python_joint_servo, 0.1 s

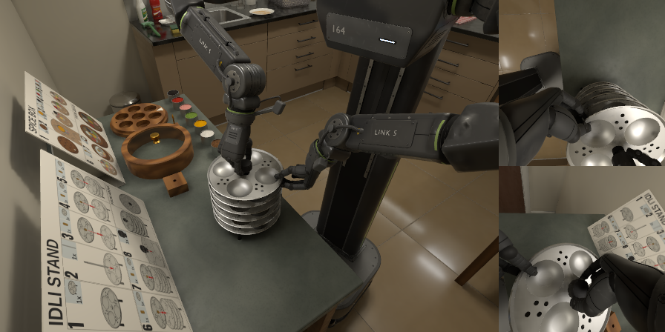R joints 87 35 -117 116 55 -60 77, 415 -82 185, -32 -9 -94, 90 29 -33, 16, tips 11 20 104, 14 60 105, 5 38 53, -9 36 47, -18 35 43. L joints 78 30 -127 122 25 -40 -117, 368 -11 156, 43 -82 -37, 23 -30 93, 0, tips 13 -32 103, 20 -42 103, 5 -43 104, -8 -32 49, -18 -35 43. Torso joints 921. Base. Camera 746 297 632, -50 -55 -67, -72 69 -2
right.servo_j([1.515, 0.608, -2.044, 2.030, 0.951, -1.046, 1.345])
right.gripper.move(0.016)
right.move_thumb(0.011, 0.020, 0.104)
right.move_index(0.014, 0.060, 0.105)
right.move_middle(0.005, 0.038, 0.053)
right.move_ring(-0.009, 0.036, 0.047)
right.move_little(-0.018, 0.035, 0.043)
left.servo_j([1.361, 0.532, -2.209, 2.127, 0.441, -0.698, -2.035])
left.gripper.move(0.000)
left.move_thumb(0.013, -0.032, 0.103)
left.move_index(0.020, -0.042, 0.103)
left.move_middle(0.005, -0.043, 0.104)
left.move_ring(-0.008, -0.032, 0.049)
left.move_little(-0.018, -0.035, 0.043)
torso.move(0.921)
base.move(0.000, 0.000, 0.000)

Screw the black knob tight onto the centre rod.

right.servo_j([1.480, 0.583, -2.001, 2.037, 0.936, -1.223, 1.775])
right.gripper.move(0.002)
right.move_thumb(0.020, 0.051, 0.092)
right.move_index(0.018, 0.027, 0.091)
right.move_ring(-0.009, 0.036, 0.046)
right.move_little(-0.018, 0.034, 0.044)
left.servo_j([1.360, 0.535, -2.207, 2.131, 0.436, -0.699, -2.033])
left.move_thumb(0.015, -0.058, 0.090)
left.move_index(0.017, -0.032, 0.098)
left.move_middle(0.004, -0.031, 0.097)
left.move_ring(-0.008, -0.033, 0.049)
